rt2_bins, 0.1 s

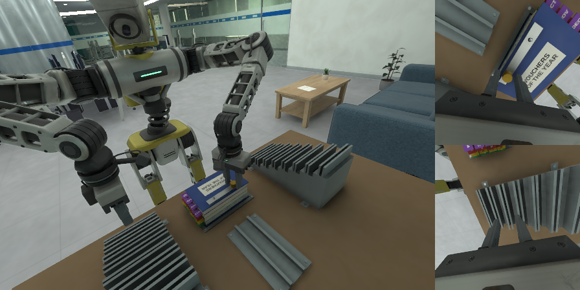R 427 -250 183, 0 0 -100, 100 1 0, 32. L 450 61 99, 1 0 -100, -96 -29 -1, 32. Base. Camera 823 -216 544, -71 45 -54, 59 80 -11

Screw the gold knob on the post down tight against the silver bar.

0 128 128 128 128 128 128 181 128 128 128 128 128 170 181 128 128 128
